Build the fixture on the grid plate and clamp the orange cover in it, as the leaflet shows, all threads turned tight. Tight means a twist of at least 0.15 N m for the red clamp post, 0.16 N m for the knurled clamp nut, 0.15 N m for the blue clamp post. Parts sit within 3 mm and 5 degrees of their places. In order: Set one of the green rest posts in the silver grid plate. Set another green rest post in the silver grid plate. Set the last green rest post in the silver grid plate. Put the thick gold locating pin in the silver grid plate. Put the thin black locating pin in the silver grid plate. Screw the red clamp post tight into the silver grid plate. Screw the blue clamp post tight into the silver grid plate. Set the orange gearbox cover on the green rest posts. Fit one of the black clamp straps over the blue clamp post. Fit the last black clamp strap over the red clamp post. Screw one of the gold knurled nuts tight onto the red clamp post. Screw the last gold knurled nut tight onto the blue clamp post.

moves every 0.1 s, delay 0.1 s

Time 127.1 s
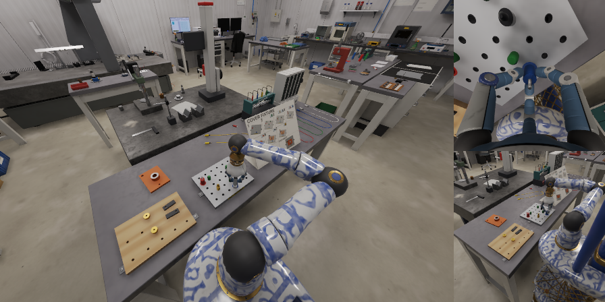C543 R510654366501600501580500440023t500480646i518510647m484510647e579596323

R500500500500548501500t500513493i482490489m518489489
R500500500500554501500t500517490i477487485m523485484e498486496
R500499500500557500500t500518490i475487484m524484483
R500499500500556500500t500522487i472485480m528482479e496483496
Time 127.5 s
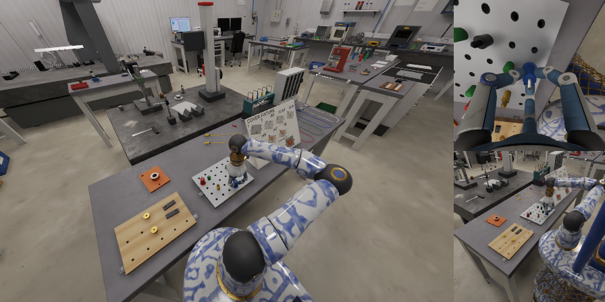C543 R510654366501600501527500404018t500483645i516508645m486509646e579591322

R500499500500556500500t500522487i471485479m528481478
R500499500500556500500e495482495
R500499500500556500500
R500499499500557500500e495481494
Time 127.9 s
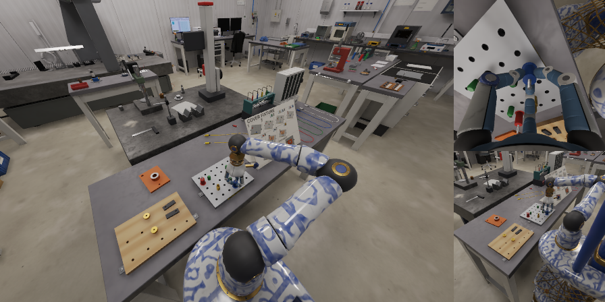C543 R510654366501600501449501414017t500483645i515508645m487509645e577583320

R500499499500556500500
R500499499500556500500e492480494
R500499499500557500500
R500499499500556501500e490479493
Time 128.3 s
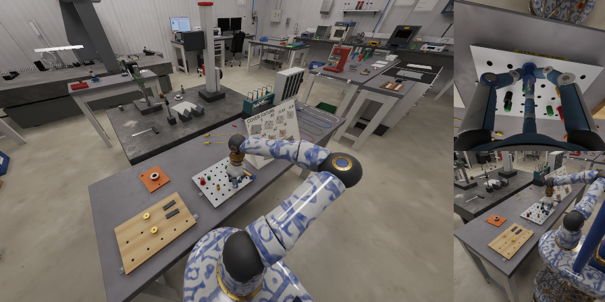C543 R510654366501600500402502479017t500483645i515508645m486509645e573575318

R500499499500556500500
R500499499500557500500e487478494
R500499499500557500500
R500499499501556500500e484478493
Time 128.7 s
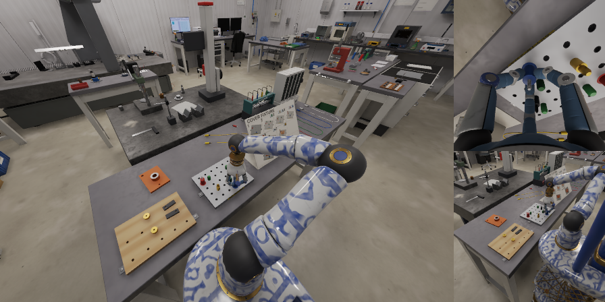C543 R511654366501600500417501556017t500483645i515508645m486509645e568565315

R500499499500556500500
R500500499500556501500e481478493
R500500499500556500500e479478494
R500500499500556500500i472485480m527480478
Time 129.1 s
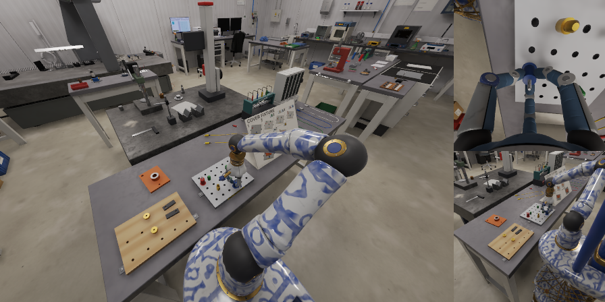C543 R511654366501600500484500599017t500484645i515508645m486509645e561556313

R500500500500556500500e476480494
R500500500501556500500
R500500500501556500500e475483495
R500500500500557500500
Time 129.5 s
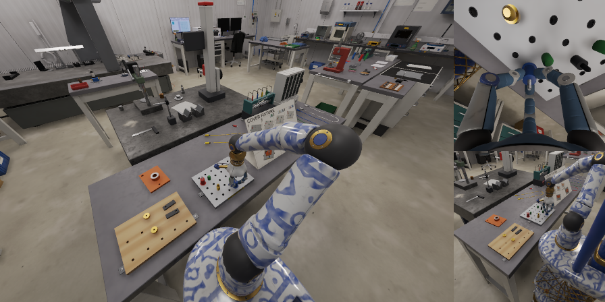C543 R510654366501600500560499580017t500483645i515508645m486509645e550547311

R500500500500556500500m528480477e476486497
R500500500500557500500
R500500500501556500500e477489497
R501500500501556500500
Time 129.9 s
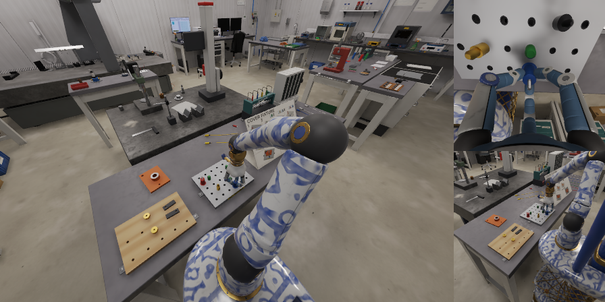C543 R510654366501600500599499510017t500483645i515508645m486508645e540541309

R501500500500556500500e480493498
R501500500500556500500t500523486i472485479
R501500500500553500500e475493498
R501500501500534499500
